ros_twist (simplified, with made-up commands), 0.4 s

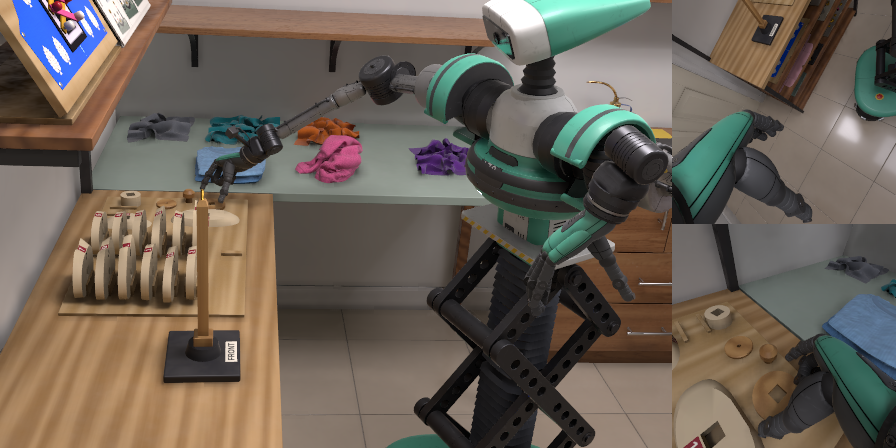R 426 -747 50, 50 8 -86, 14 -99 -2, 60, tips 15 -5 124, 15 98 125, 6 43 75, -10 40 66, -21 39 60. L 338 494 362, -23 27 -93, -60 72 36, 96, tips 15 12 123, 21 -106 124, 4 -106 125, -13 -107 122, -28 -104 102. Base. Camera 1141 1220 910, -44 -80 -41, -88 46 6

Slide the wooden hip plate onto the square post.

right_twist: {linear: {x: 0.001, y: 0.000, z: -0.053}, angular: {x: 0.00, y: 0.00, z: 0.00}}
right_gripper: {position: 0.059}
right_thumb: {thumb_x: 0.000, thumb_y: 0.006, thumb_z: 0.000}
right_index: {index_x: 0.000, index_y: -0.006, index_z: 0.001}
right_middle: {middle_x: 0.000, middle_y: 0.000, middle_z: 0.000}
right_ring: {ring_x: 0.000, ring_y: 0.000, ring_z: 0.000}
right_little: {little_x: 0.000, little_y: 0.000, little_z: 0.000}
left_twist: {linear: {x: 0.000, y: 0.000, z: 0.000}, angular: {x: 0.00, y: 0.00, z: 0.00}}
left_gripper: {position: 0.096}
left_thumb: {thumb_x: 0.000, thumb_y: 0.000, thumb_z: 0.000}
left_index: {index_x: 0.000, index_y: 0.000, index_z: 0.000}
left_middle: {middle_x: 0.000, middle_y: 0.000, middle_z: 0.000}
left_ring: {ring_x: 0.000, ring_y: 0.000, ring_z: 0.000}
left_little: {little_x: 0.000, little_y: 0.000, little_z: 0.000}
cmd_vel: {linear: {x: 0.000, y: 0.000}, angular: {z: 0.000}}
